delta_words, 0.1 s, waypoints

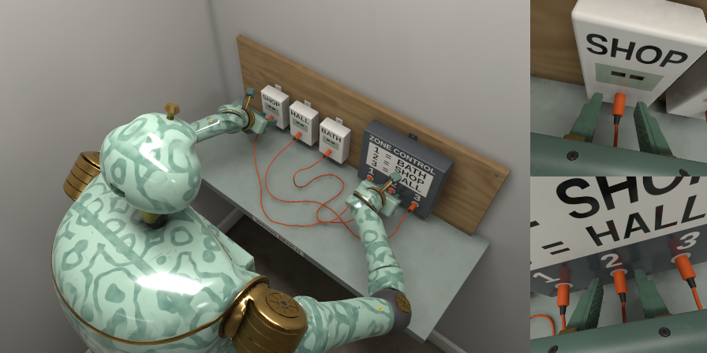R 270 1107 737, 48 66 58, 74 5 -67, 40. L -76 1108 1054, 49 65 58, 74 4 -67, 40. Base. Camera 2052, -6 80 59, 100 8 0

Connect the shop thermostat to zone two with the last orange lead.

R left 11 up 19 near 12 cw 1 L left 11 up 19 near 11 tipaway 0 B500500500
